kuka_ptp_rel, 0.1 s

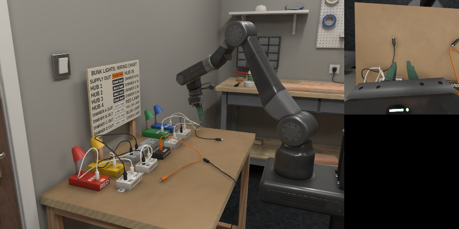R joints 19 44 73 -7 76 -26, 514 -257 134, -25 -4 -97, -15 99 0, 27. Torso joints 425. Base. Camera 81 1183 567, 37 -89 -27, -92 -38 -1

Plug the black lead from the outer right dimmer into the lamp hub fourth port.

PTP_REL {A1 -0.03, A2 3.20, A3 -2.19, A4 -2.29, A5 4.27, A6 0.81}
